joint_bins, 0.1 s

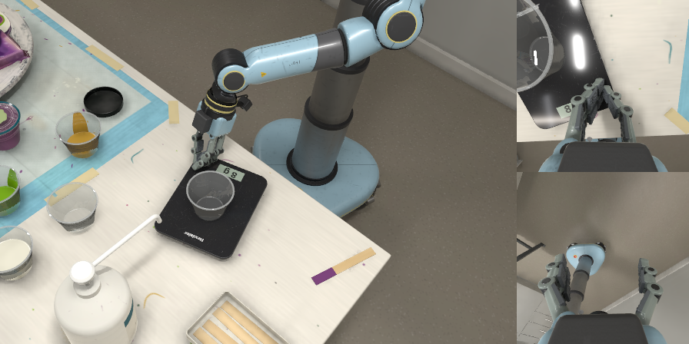R joints 29 0 86 0 -115 0, 515 -241 250, 0 0 -100, 0 -100 0, 104. L joints 6 22 71 10 -62 37, 440 468 33, 25 22 -94, 64 -76 -1, 0. Torso joints 703. Camera 465 1144 907, -14 -59 -80, -99 9 11

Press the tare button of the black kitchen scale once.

128 128 128 128 128 128 255 128 128 128 128 128 128 0 128
